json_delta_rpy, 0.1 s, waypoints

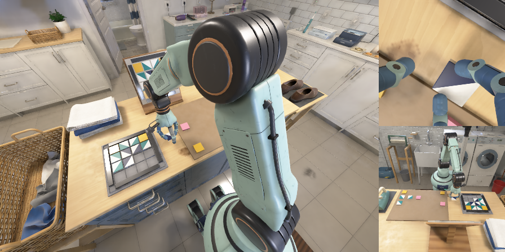R 386 92 70, -25 0 -97, 97 -2 -25, 48, tips 0 -41 147, 25 10 149, -25 12 149. Base. Camera 41 175 601, 53 -29 -79, -48 -88 0

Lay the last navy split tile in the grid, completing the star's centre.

{"arm": {"position": {"x": -6.8, "y": 90.3, "z": 0.2}, "rotation": {"roll": 0.4, "pitch": 0.0, "yaw": -1.4}, "grip": 0.23, "thumb": {"thumb_x": 0.0, "thumb_y": 0.1, "thumb_z": 0.0}, "index": {"index_x": -14.1, "index_y": -2.0, "index_z": -4.2}, "middle": {"middle_x": 13.8, "middle_y": -2.3, "middle_z": -4.1}}, "base": {"forward": -0.8, "left": 0.0, "turn_left": 0.0}}
